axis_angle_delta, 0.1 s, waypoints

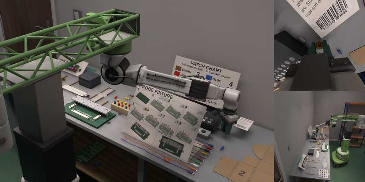R 799 -402 45, 1 0 -100, -50 -87 0, 26. Base. Camera -647 -824 1079, 71 51 -49, 60 -80 3

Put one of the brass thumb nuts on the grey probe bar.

position: -0.1 0.0 9.8; rotation: 0.75 0.64 -0.16 0.2; gripper: 1.6
base: 0.0 0.0 0.0
